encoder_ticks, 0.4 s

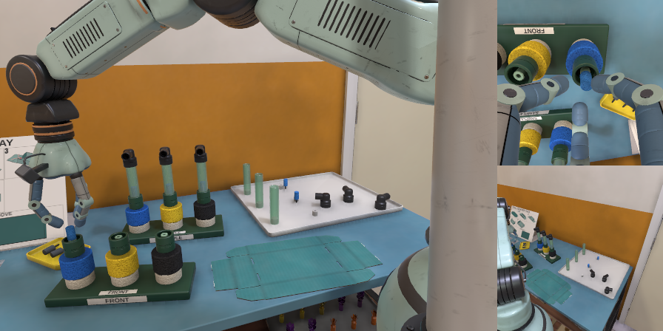R joints -44 53 58 -5 64 16, 473 457 162, 2 1 -100, 87 50 2, 27, tips 0 -22 146, 19 11 146, -19 11 146. Torso joints 307. Base. Camera -154 449 406, 82 -50 -28, -53 -85 -3
1550,2652,2711,1996,2774,2225,27,0,-22,146,19,11,146,-19,11,146,307,0,0,2048

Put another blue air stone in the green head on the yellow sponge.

1572,2493,2978,1993,2666,2213,28,0,-23,147,19,10,146,-19,11,147,307,0,0,2048
